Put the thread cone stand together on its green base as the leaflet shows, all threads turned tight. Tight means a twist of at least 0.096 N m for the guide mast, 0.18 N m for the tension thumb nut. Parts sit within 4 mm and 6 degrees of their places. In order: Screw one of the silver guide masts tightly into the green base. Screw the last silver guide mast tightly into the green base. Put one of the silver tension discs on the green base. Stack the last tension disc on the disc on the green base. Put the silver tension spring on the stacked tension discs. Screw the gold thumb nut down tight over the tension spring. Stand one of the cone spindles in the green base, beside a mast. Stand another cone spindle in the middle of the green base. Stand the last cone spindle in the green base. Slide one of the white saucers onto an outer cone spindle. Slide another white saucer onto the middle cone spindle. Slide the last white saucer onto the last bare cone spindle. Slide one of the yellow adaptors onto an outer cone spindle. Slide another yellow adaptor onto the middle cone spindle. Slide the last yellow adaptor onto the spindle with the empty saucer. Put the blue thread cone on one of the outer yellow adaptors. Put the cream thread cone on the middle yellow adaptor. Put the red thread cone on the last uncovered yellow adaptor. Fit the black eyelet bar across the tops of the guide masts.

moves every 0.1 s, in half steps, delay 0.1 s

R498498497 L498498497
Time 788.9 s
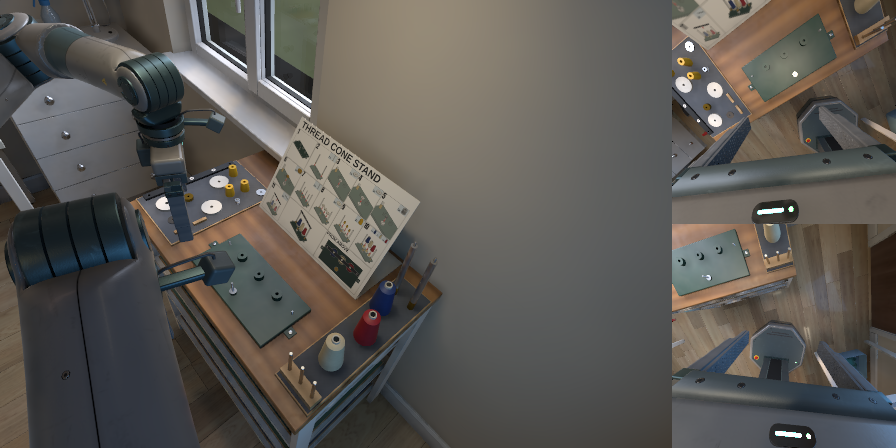C546 R466624288500600500533500406128e498571210 L445638376500600500533500406128e372584417

R498492497 L499492498
R498478497e501484502 L499478498e504482499
R499460498e501466502 L499460498e504462499
R499446498e501450502 L499444496e504446499
R498444497e501446502 L498442497e504444499
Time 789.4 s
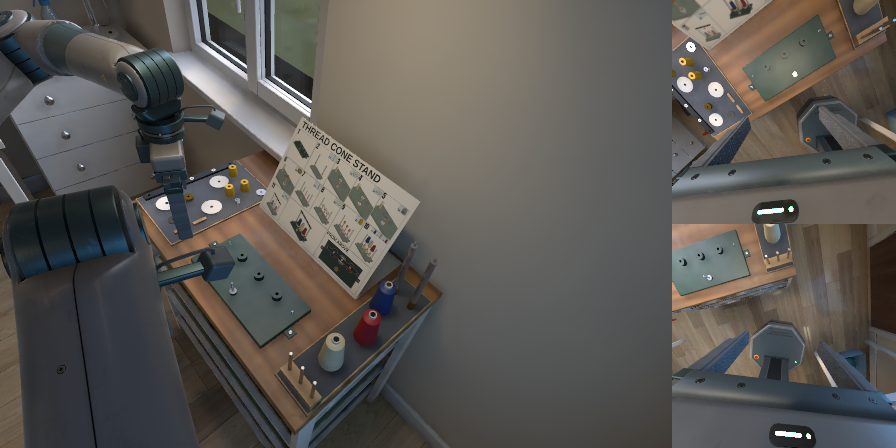C546 R466622288500600500533500406128e498569210 L445636376500600500533500406128e372582417

R498452497e503454500 L498450497e503450500
R499468496 L499466498
R500484497
hold
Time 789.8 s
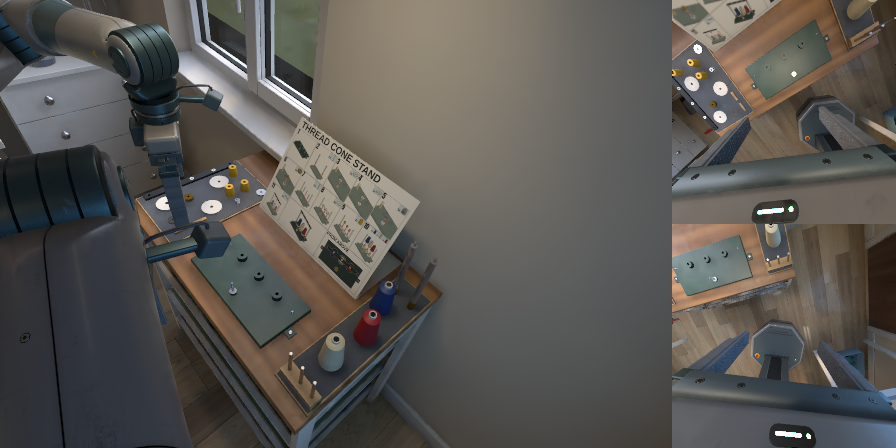C546 R466614288500600500533500406128e498560210 L445628376500600500533500406128e372574417

hold
hold
hold
L498498497
B506503508
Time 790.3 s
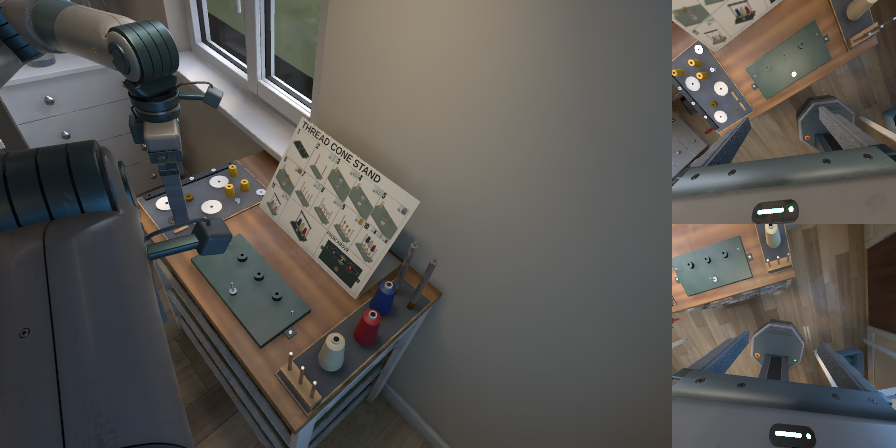C546 R466613288500600500533500406128e498560210 L445627376500600500533500406128e372573417

B516508523
B528514540
B537520554
B544525565
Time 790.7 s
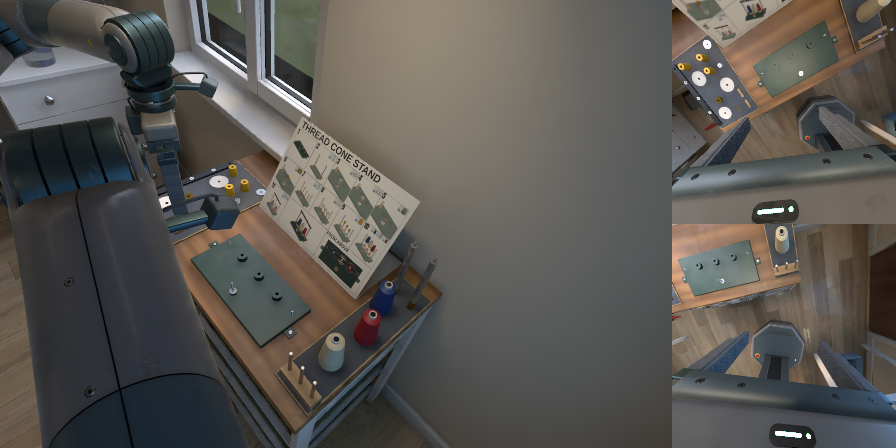C546 R468613297500600500539500408128e504560223 L442627384500600500539500408128e367573422

B547527570
B546526569
B541523562
B533518551
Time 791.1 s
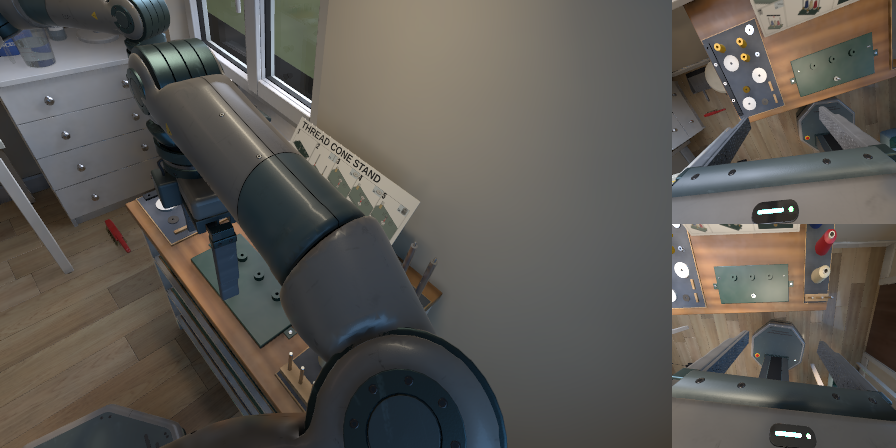C546 R472614335500600499555500417128e521560267 L429628415500600499556500417128e348573436

B523512535
B512506518
hold
hold
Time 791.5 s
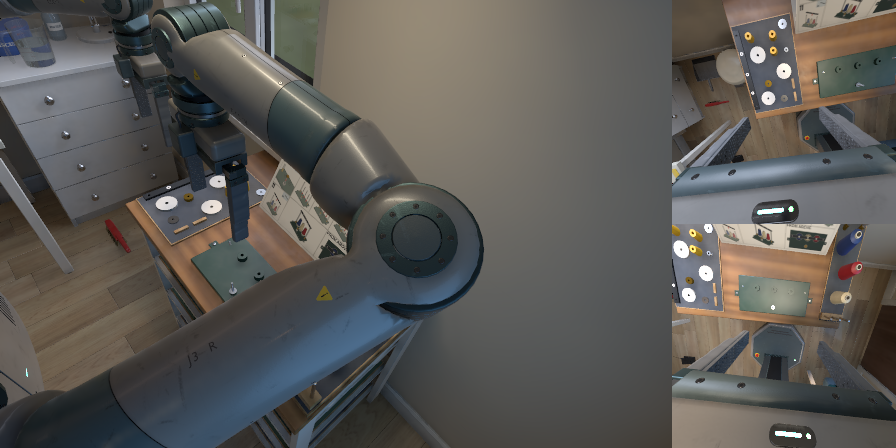C546 R469613355500600499564499423128e526560293 L419628430500600499564499424128e336573442

hold
hold
hold
hold
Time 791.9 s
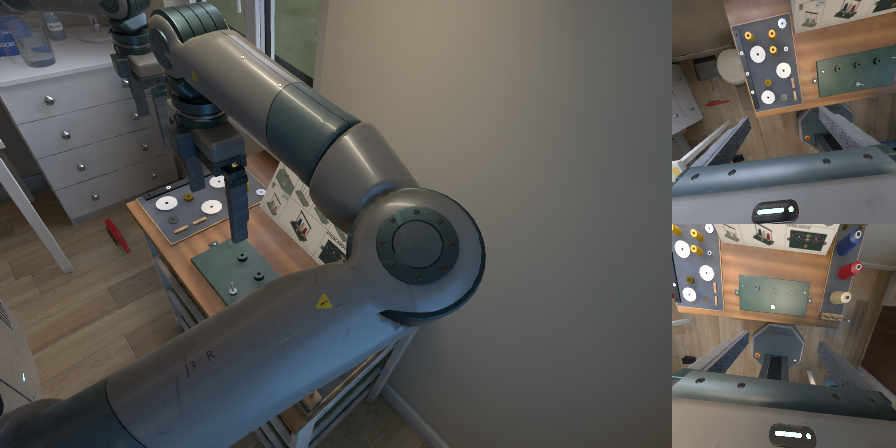C546 R469613354500600500564500423128e526560293 L418627429500600500564500424128e336573442

hold
hold
R508490497500500500460 L498494497
R520484501502502499460 L496498501500500500460
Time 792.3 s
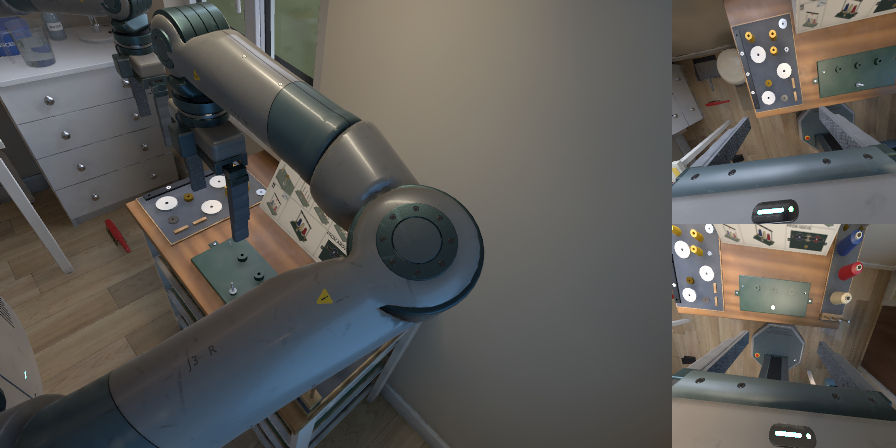C546 R469613355500600500564500423128e526560293 L419627430500600500564500424128e336573442

R549486505502506499460 L490518507500500500460
R578498507502510499460 L482548510500502500460
R612514510500514500460 L476586514503504500460
R636528513500518500484 L469616519503506500465
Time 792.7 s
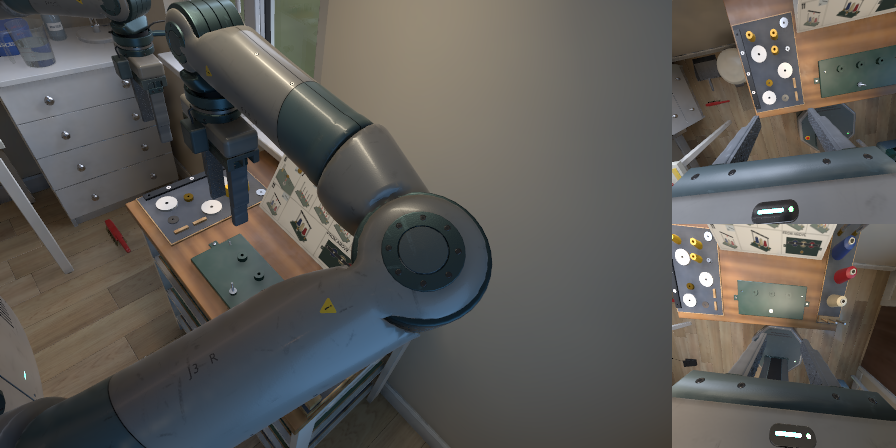C546 R475612355500600500562500422049e527561290 L417630431500600500564500423078e334575442

R651536514500522500500e536544450 L462638522500506500500e454562498
R656540513500526500500 L456648524500506500500
R656540513502528499500 L451650524500508500500
R656540513502528499500 L448650524502508499500
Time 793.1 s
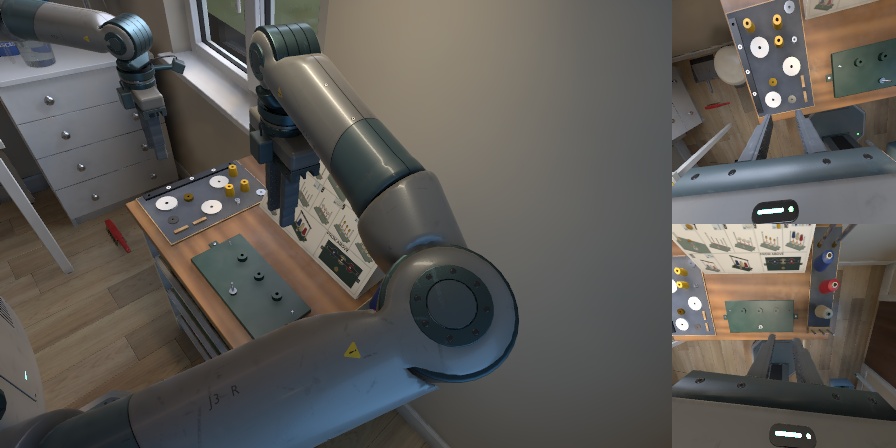C546 R498617358499600500553500415033e533567283 L412650434500600500562500421043e328584442

R658540514500530497500 L450644523502508499500
R658542514500530497500 L453632520
R658542514500530497500 L464608515502504499500
R657542515500530497500 L474580511e489520495
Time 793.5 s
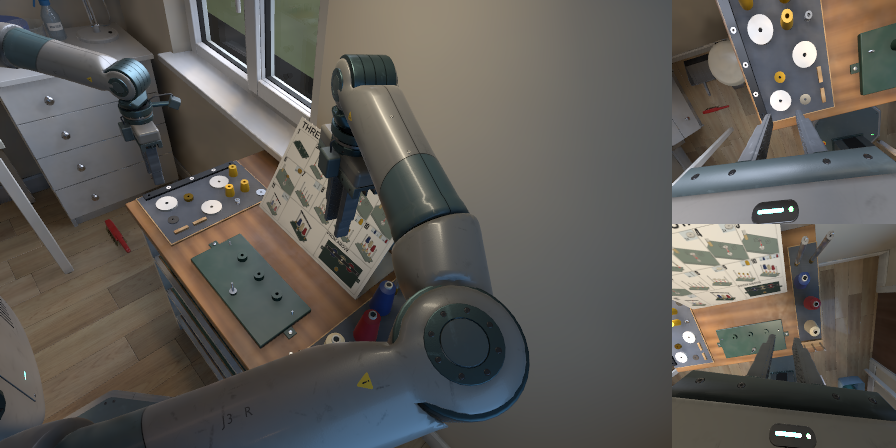C546 R519622360499600500541500409033e536574278 L405671438500600500559500419043e320594441

R657542515500528497500 L486546505
R657540515502528496500
R657542515502526496500
R652544516502524496500 L499500498500500500500
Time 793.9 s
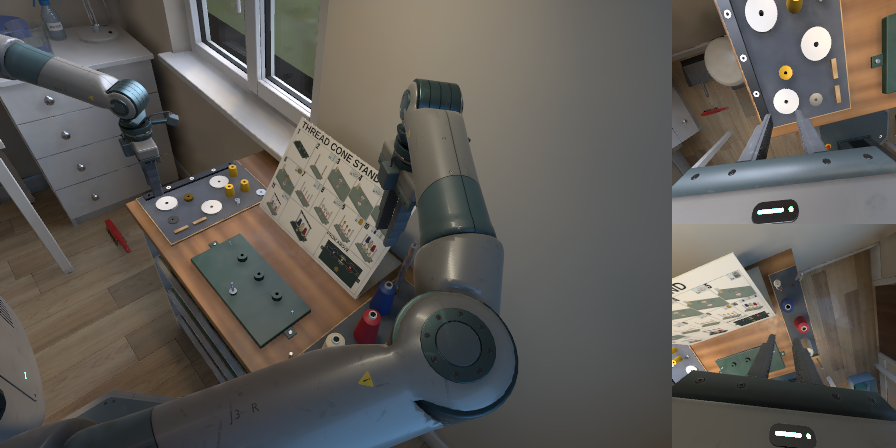C546 R548630363499600499524500403033e537579280 L401684440500600500558500418043e318597440

R640548515500520497500
R618552513500516497500
R582550509500512497500
R548548503
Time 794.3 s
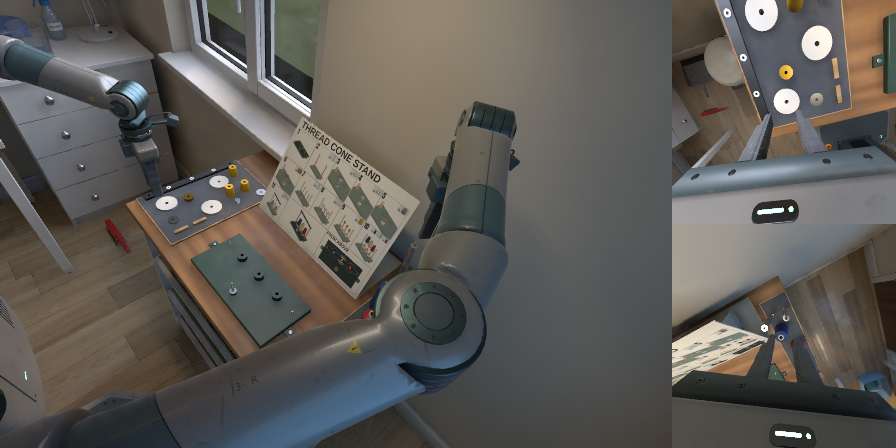C546 R570638366498600500512500401033e534583290 L401685440500600500558500418043e318597440

R520532501
hold
hold
hold
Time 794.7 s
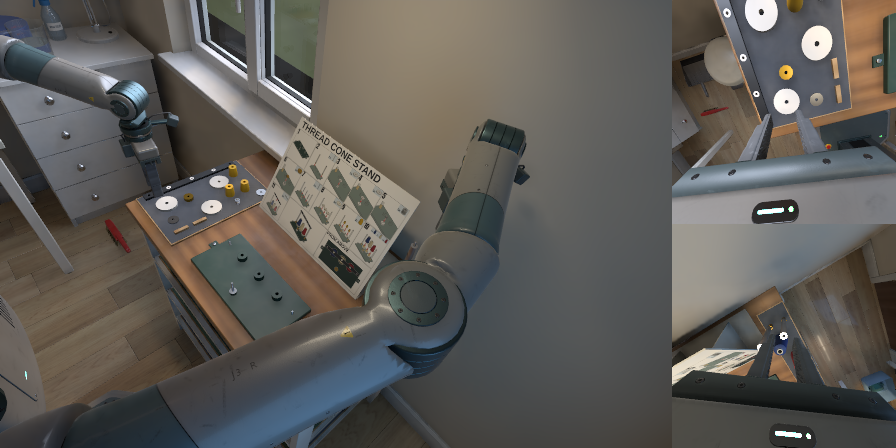C546 R577644366499600500509500400033e533586294 L401685440500600500558500418043e318597440

hold
hold
R499498496 L500496497
R498498494 L499494496
hold
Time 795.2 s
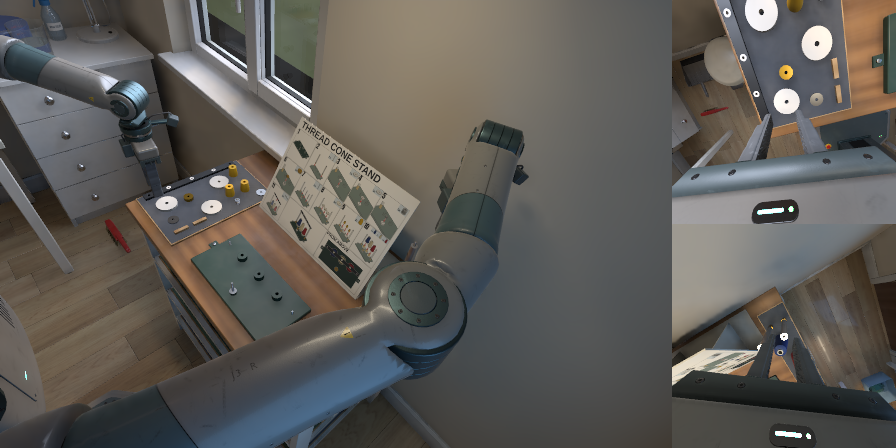C546 R577644367500600500509500400033e533586294 L401685440500600500558500418043e318597440

hold
hold
hold
R500518497
R500540497
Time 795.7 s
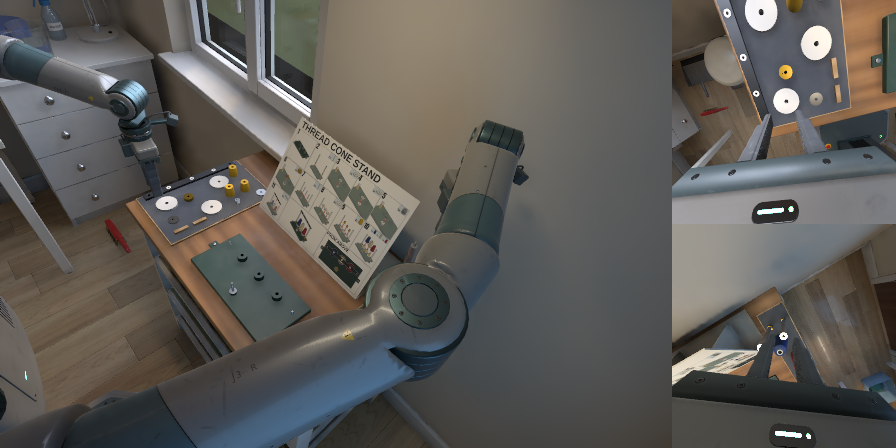C546 R577644366500600500509500400033e533586293 L401684440500600500558500418043e318597440

R500564497
R500576497
R500574497
R498564497
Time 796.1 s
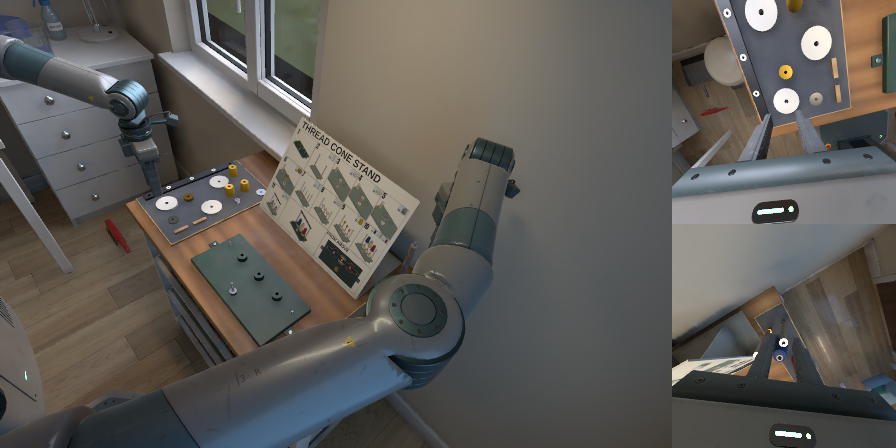C546 R577654366500600500509500400033e534591293 L401684440500600500558500418043e318597440

R498542497
R498524497
hold
hold
